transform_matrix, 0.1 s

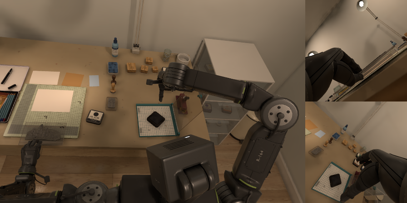R 473 -5 358, 0 0 -100, 100 -3 0, 81, tips 13 -10 103, 18 89 104, 3 90 105, -11 90 102, -24 88 86. L 394 493 29, 88 1 -47, -47 0 -88, 1, tips 13 -28 104, 18 -41 105, 5 -42 104, -10 -41 102, -23 -40 92. Camera -82 160 979, 61 -16 -77, -6 -98 16
right matrix: 0.027 1.000 0.004 0.473 1.000 -0.027 0.000 -0.005 0.000 0.004 -1.000 0.358; gripper: 0.081; thumb: 0.013 -0.010 0.103; index: 0.018 0.089 0.104; middle: 0.003 0.090 0.105; ring: -0.011 0.090 0.102; little: -0.024 0.088 0.086
left matrix: 0.008 -0.466 0.885 0.394 -1.000 -0.005 0.006 0.493 0.002 -0.885 -0.466 0.029; gripper: 0.001; thumb: 0.013 -0.028 0.104; index: 0.018 -0.041 0.105; middle: 0.005 -0.042 0.104; ring: -0.010 -0.041 0.102; little: -0.023 -0.040 0.092

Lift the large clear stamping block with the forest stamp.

right matrix: 0.027 1.000 0.004 0.473 1.000 -0.027 0.001 -0.005 0.001 0.004 -1.000 0.358
left matrix: 0.008 -0.464 0.886 0.394 -1.000 -0.005 0.006 0.492 0.001 -0.886 -0.464 0.050; gripper: 0.000; thumb: 0.017 -0.058 0.089; index: 0.016 -0.023 0.095; middle: 0.004 -0.036 0.101; ring: -0.009 -0.036 0.099
